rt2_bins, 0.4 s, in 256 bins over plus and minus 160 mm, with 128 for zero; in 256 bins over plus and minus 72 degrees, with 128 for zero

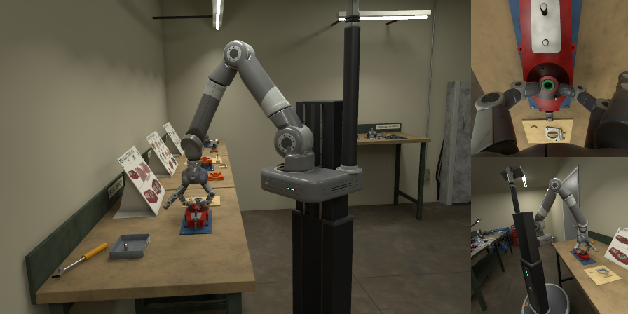R 272 -370 939, 0 0 -100, 78 -62 0, 30, tips 0 -27 158, 30 124 157, 0 26 160, -30 122 159. Base. Camera 1044 966 1419, -59 -79 -17, -80 60 -3

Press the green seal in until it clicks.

0 136 122 142 128 128 128 150 128 116 137 128 128 128 128 140 137 128 128 128 128 128 128
